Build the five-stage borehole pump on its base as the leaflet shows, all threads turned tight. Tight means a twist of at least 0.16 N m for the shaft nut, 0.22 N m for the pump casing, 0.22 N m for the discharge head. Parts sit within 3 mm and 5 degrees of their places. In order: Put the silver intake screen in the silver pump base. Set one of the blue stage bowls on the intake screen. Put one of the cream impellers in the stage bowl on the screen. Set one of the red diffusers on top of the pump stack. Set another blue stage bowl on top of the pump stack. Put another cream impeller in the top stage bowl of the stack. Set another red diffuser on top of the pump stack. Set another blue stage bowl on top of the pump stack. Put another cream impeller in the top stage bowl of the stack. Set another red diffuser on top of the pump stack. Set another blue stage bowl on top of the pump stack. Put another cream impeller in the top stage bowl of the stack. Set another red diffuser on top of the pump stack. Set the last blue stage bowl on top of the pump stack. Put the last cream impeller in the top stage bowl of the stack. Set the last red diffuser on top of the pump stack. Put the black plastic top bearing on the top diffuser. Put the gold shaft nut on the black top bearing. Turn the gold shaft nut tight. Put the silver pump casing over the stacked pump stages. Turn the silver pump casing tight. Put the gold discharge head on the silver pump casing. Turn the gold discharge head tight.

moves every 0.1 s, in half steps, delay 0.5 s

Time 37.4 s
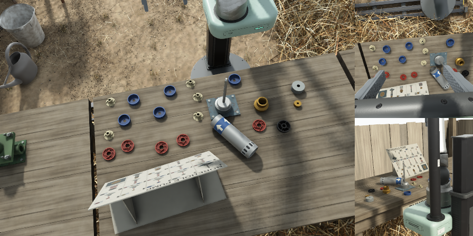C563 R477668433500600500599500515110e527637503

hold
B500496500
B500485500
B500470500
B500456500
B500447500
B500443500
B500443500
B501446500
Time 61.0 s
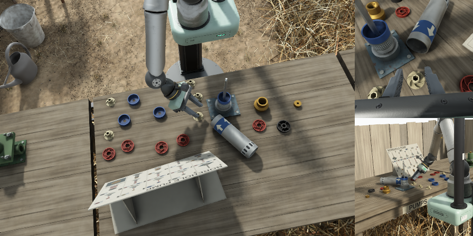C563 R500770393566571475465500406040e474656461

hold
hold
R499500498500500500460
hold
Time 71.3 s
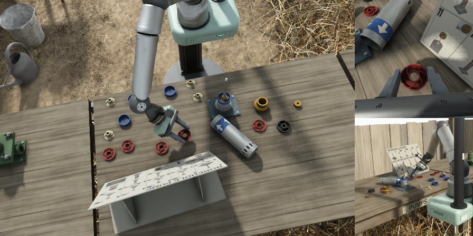C563 R488766370566571475465500406049e471667451

R547410539
R547412539500500500500
R553418543
R560428551
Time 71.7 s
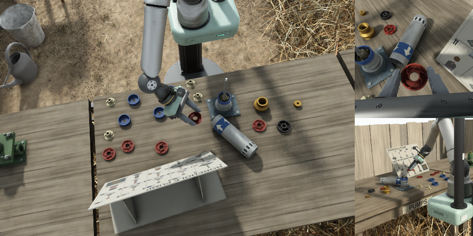C563 R500748380566571475465500407049e479652464

R566448555
R567474556
R554496547
R534508529
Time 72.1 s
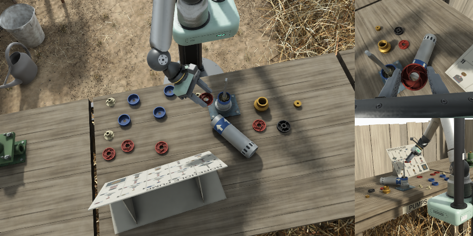C563 R511729389566571474464500407049e487641480

R517510515
R507506506500502500500
hold
hold
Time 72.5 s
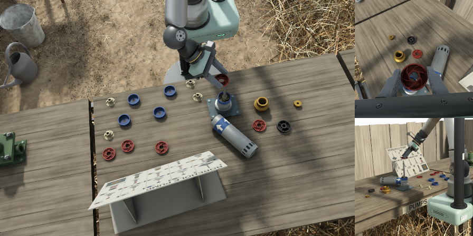C563 R524722400566571474464500407049e493636493

hold
R500510500
R500520500
R500524500
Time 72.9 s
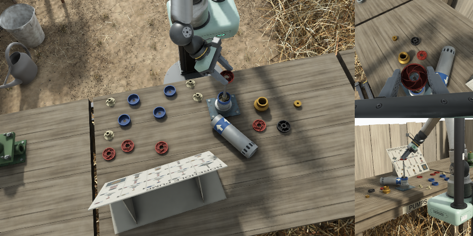C563 R527723402565571474463500407049e494635495

R500526500
R500530500
R500536500
R500550500
R500566500
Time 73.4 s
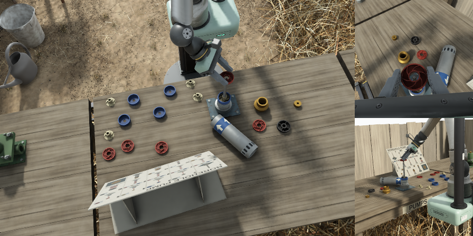C563 R527726402566571474463500407049e494636493

R497578499
R498578501
R500564500
R500550500
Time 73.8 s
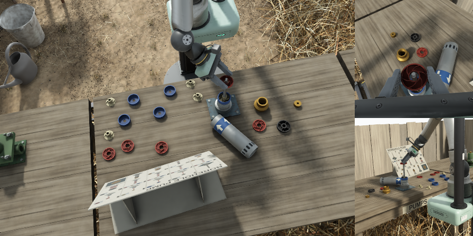C563 R527734402566571474463500407049e493637488

R500532500
R500520500
R500514500
R500512500
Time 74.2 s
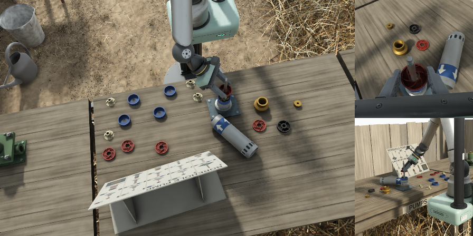C563 R527750402566571474463500407049e490642478

hold
R500502500
hold
hold
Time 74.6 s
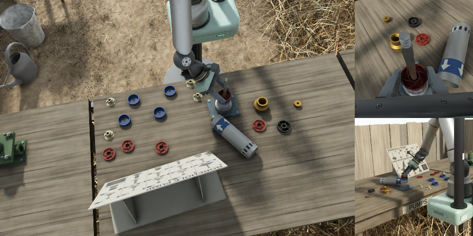C563 R527757402566571474463500407049e489644474

R500502500500500500521
hold
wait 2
R494498502
R487496505
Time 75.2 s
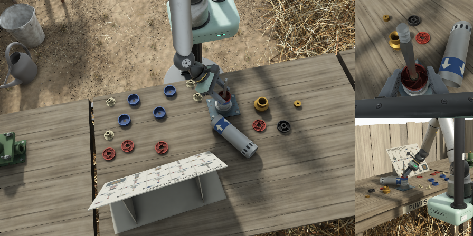C563 R527757402566571474463500407049e489645473

R470496511
R449494519
R431496527
R420502531
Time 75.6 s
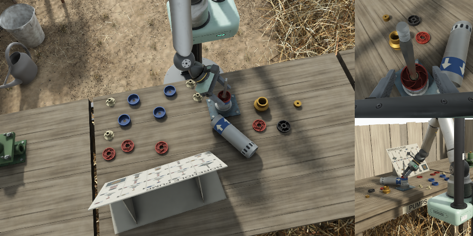C563 R526758402566571474463500407070e488645473

R414510534
R413516534
R413522534
R412526533
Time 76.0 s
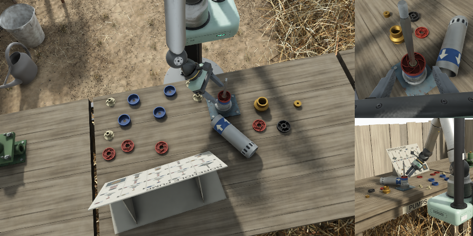C563 R516757406566571474463500407070e486643476

R412526533
R414528532
R422530531
R433530526
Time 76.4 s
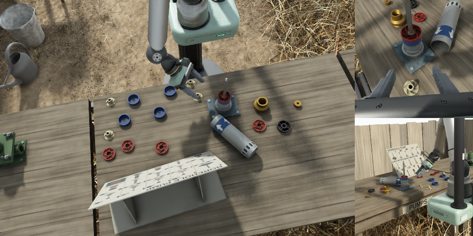C563 R497760414566571474463500407070e479644477

R449526519
R470522512
R489516505
hold
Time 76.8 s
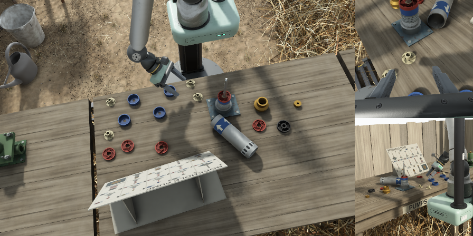C563 R478766421566571474463500407070e469648475

R500502500
R500500500
hold
R500510500
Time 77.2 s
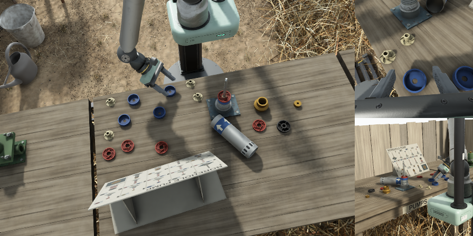C563 R471771424566571474463500407070e464651473

R500526500
R500536500
R501532502
R501520502500502500500
R498508501
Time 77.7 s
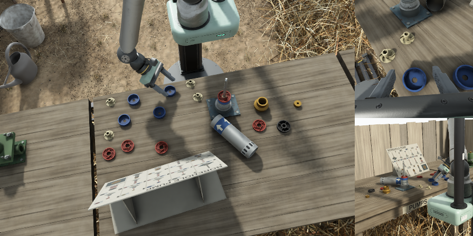C563 R471772424566571474463500407070e464652472

hold
R500500500
hold
R500500500500500500464
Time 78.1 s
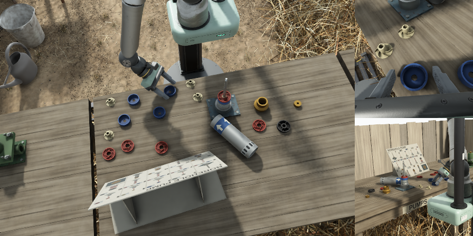C563 R471778424566571474463500407070e461656469

hold
hold
hold
R502494499
R502484499
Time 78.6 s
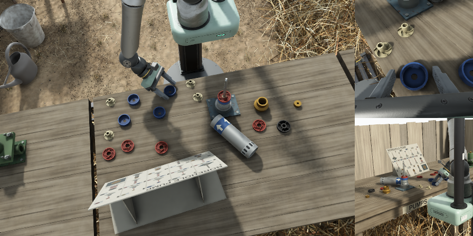C563 R471778424565571473462500407065e461656469

R507466497
R518448492
R536434487
R552426480
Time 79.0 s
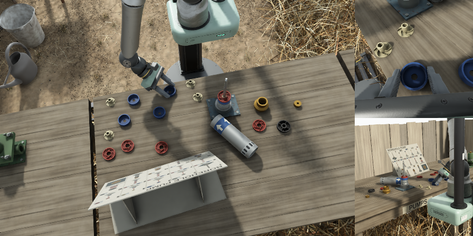C563 R471778424565571473462500407049e461656469

R560424477
R562424476
R558420478
R552416480500498500500
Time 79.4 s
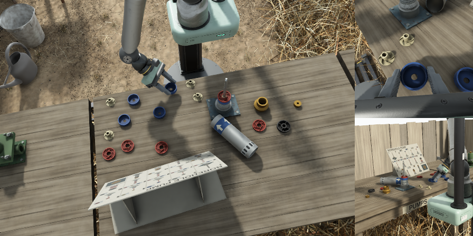C563 R475767422565571473462500407049e468649475

R548414480
R548416480
R556424479
R567432474
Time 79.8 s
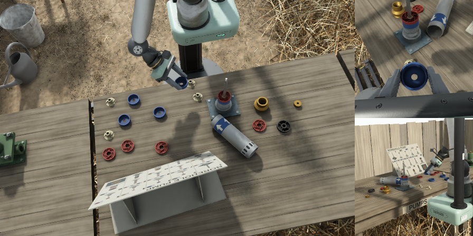C563 R488750417565571474462500407049e480641485

R578446469
R584460467
R584474467499500498500
R577486468
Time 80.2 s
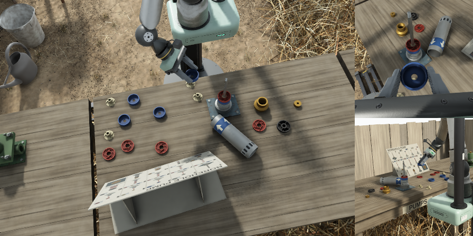C563 R499732413565571474463500407049e488636495

R561496474
R539502484
R518504492
hold
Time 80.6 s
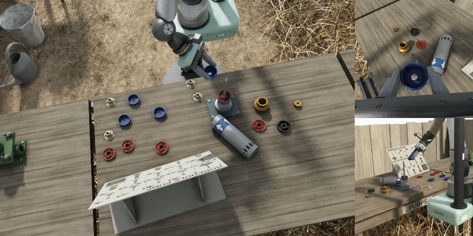C563 R517723406565571474463500407049e493635497

hold
hold
R501510502
R499518503
